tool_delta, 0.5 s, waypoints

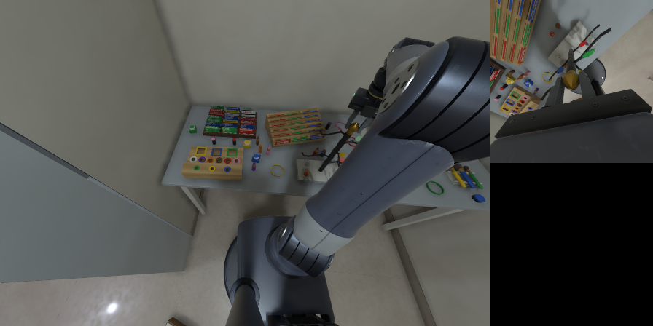R 384 414 417, 0 100 0, 83 0 -55, 31. Base. Camera 742, 0 84 54, 100 0 0

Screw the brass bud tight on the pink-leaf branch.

R500501499501500619495 B500500500
